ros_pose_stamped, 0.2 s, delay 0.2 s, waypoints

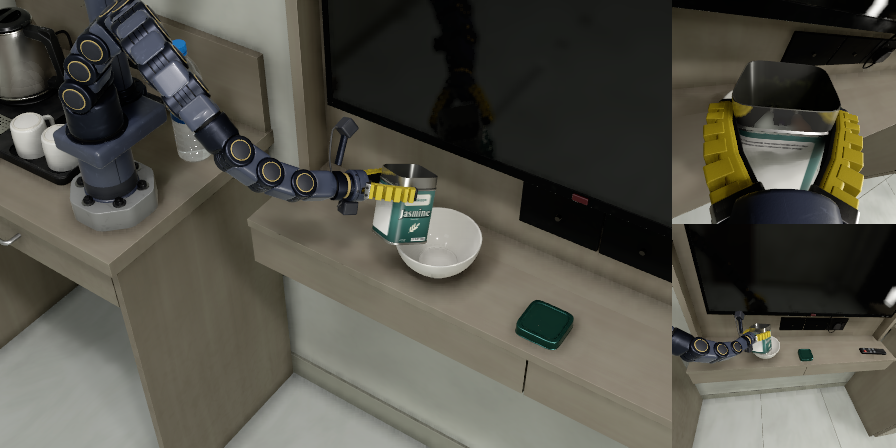R 562 125 209, 50 80 -33, 87 -42 27, 64. Camera 1220 -882 1226, -45 58 -67, 81 58 -4
pose: {position: {x: 0.5624, y: 0.1247, z: 0.2091}, orientation: {x: -0.648, y: -0.496, z: -0.540, w: 0.206}}
gripper: {position: 0.0637}

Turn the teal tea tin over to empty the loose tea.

pose: {position: {x: 0.6325, y: 0.1193, z: 0.1759}, orientation: {x: -0.559, y: -0.558, z: -0.611, w: 0.045}}
gripper: {position: 0.0538}
